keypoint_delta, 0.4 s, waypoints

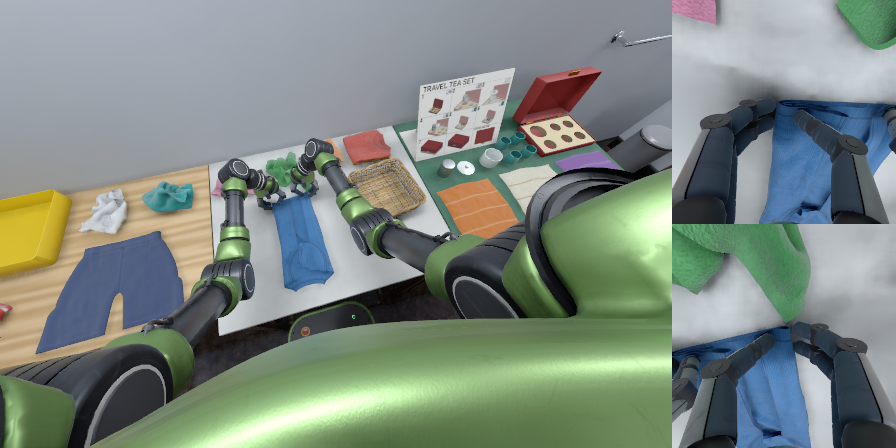R -124 802 532, 0 100 0, 98 0 22, 19, tips 0 -19 145, 12 18 147, -12 18 146. L -253 803 479, 0 100 0, 95 0 32, 19, tips 0 19 145, 12 -18 147, -12 -18 147. Base. Camera 1602, 0 90 44, 100 0 0

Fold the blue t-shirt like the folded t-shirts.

R499503500507500501494500498t500504500i500494499m500496500 L501502500494500498506500502t500496501i500505500m500505500 B500500500
